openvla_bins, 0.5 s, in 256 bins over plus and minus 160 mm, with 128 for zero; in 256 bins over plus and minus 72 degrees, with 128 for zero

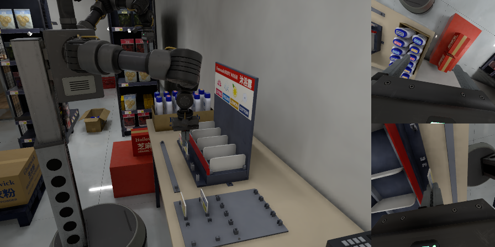R -1 88 1085, 1 93 38, -97 9 -20, 3. L -237 -457 1543, 1 93 38, -43 -34 84, 110. Base. Camera 607, -1 -93 -38

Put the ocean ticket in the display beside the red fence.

128 123 196 128 128 128 1 128 128 128 128 128 128 255 128 128 128
